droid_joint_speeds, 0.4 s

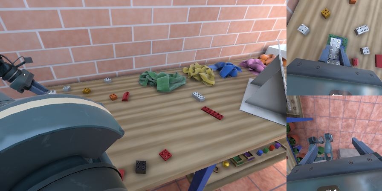R joints 131 68 -95 116 -60 112 -127, 330 -301 278, 0 0 -100, 0 -100 0, 110. L joints 81 119 -104 34 -35 88 -102, 34 784 85, 57 -11 -82, -21 -98 -1, 30. Torso joints 300. Base. Head 54 34. Camera 81 72 446, 49 67 -57, 81 -59 0

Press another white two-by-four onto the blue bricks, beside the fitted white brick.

[0.00, 0.00, 0.00, 0.00, 0.00, 0.00, 0.00, 0.00, 0.08, -0.05, -0.08, -0.14, -0.01, 0.07, -0.11, 1.00, 0.000, 0.000, 0.000, 0.000, 0.00, 0.00]
